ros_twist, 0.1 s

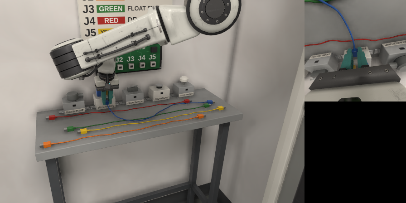R 846 140 902, 22 0 -97, 1 100 0, 17. Base. Camera -176 353 1371, 84 -36 -42, -38 -92 2

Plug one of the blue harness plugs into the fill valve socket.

twist: {linear: {x: 0.000, y: 0.000, z: 0.000}, angular: {x: 0.00, y: 0.00, z: 0.00}}
gripper: {position: 0.028}
cmd_vel: {linear: {x: 0.000, y: 0.000}, angular: {z: 0.00}}
